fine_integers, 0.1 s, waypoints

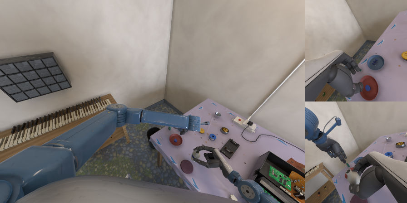R 472 -242 876, 20 85 -48, 98 -22 1, 38, tips 21 33 176, 34 92 178, 8 93 177, -14 61 80, -31 60 72. L 645 -132 894, 0 -1 -100, -92 -40 1, 43, tips 21 -34 176, 34 -98 178, 9 -99 178, -14 -57 94, -30 -55 85. Camera 140 9 1608, 75 12 -65, 15 -99 0
47168,-24225,87591,-17687,-14242,-10585,3786,2138,3337,17632,3386,9182,17783,827,9324,17732,-1418,6104,7981,-3137,5975,7244,64529,-13172,89365,26178,-17197,22,4254,2144,-3447,17621,3352,-9809,17792,897,-9854,17765,-1385,-5719,9370,-3018,-5516,8481

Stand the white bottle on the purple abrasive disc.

44997,-22108,86792,-17237,-14246,-10652,2310,2617,7943,16092,3050,6821,16991,750,7140,16848,-1450,6060,7987,-3015,5838,7274,64548,-13100,89392,26184,-17192,26,4259,2166,-3463,17612,3350,-9792,17791,893,-9915,17747,-1394,-5751,9334,-2981,-5508,8485
